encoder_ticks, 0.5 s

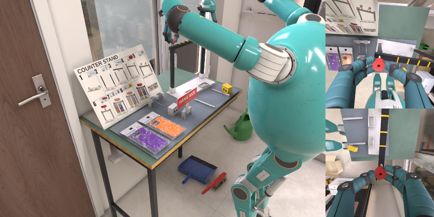R joints 113 56 -74 80 -73 102 -130, 521 -170 326, 0 0 -100, 100 0 0, 18, tips 0 -18 145, 12 18 146, -12 16 147. L joints 116 41 -74 66 -75 102 -39, 546 86 324, 0 0 -100, 0 -100 0, 18, tips 0 17 145, 12 -18 146, -12 -17 146. Torso joints 468. Base. Camera -206 1001 713, 56 -61 -55, -75 -66 -3
3332,2690,1209,2957,1218,3204,569,18,0,-18,145,12,18,146,-12,16,147,3363,2519,1203,2798,1195,3207,1609,18,0,17,145,12,-18,146,-12,-17,146,468,0,0,2048

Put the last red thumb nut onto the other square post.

3328,2677,1208,2953,1213,3197,576,4,0,-9,142,12,8,143,-12,10,145,3360,2506,1199,2770,1188,3204,1591,3,0,9,142,12,-11,144,-12,-12,145,468,0,0,2048
